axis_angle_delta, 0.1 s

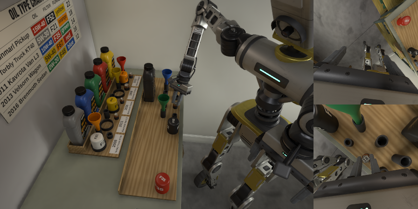R 190 -371 49, 32 11 -94, 28 -96 -2, 23. L 333 216 354, 0 0 -100, 0 -100 0, 110. Base. Camera 690 278 812, -36 -62 -69, -86 50 0

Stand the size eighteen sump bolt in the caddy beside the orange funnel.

right position: 0.1 0.0 0.5; rotation: -0.01 -0.03 1.00 16.6; gripper: 0.0
left position: 0.0 0.1 0.0
base: 0.0 0.0 0.0
